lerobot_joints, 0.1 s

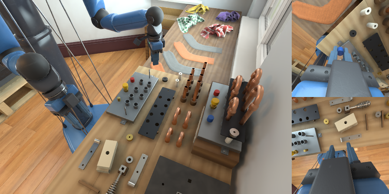R joints 16 -17 131 6 -93 -14, 387 -280 148, 37 0 -93, 0 -100 0, 40. L joints -6 7 103 0 -109 45, 471 174 108, 1 0 -100, 62 -78 0, 21. Torso joints 793. Base. Camera 736 -473 628, -30 59 -75, 91 42 -3
{"right_j1.pos": 16.0, "right_j2.pos": -17.3, "right_j3.pos": 131.4, "right_j4.pos": 5.7, "right_j5.pos": -92.9, "right_j6.pos": -14.4, "right_grip.pos": 43, "left_j1.pos": -6.3, "left_j2.pos": 6.7, "left_j3.pos": 102.7, "left_j4.pos": -0.3, "left_j5.pos": -108.9, "left_j6.pos": 44.9, "left_grip.pos": 22, "t1.pos": 792.7, "forward.pos": 0.0, "left.pos": 0.0, "turn_left.pos": 0.0}

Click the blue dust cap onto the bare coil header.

{"right_j1.pos": 16.0, "right_j2.pos": -17.3, "right_j3.pos": 131.4, "right_j4.pos": 5.7, "right_j5.pos": -92.9, "right_j6.pos": -14.4, "right_grip.pos": 43, "left_j1.pos": -13.3, "left_j2.pos": 5.9, "left_j3.pos": 105.2, "left_j4.pos": 0.1, "left_j5.pos": -110.9, "left_j6.pos": 50.4, "left_grip.pos": 0, "t1.pos": 792.6, "forward.pos": 0.0, "left.pos": -0.2, "turn_left.pos": 0.0}
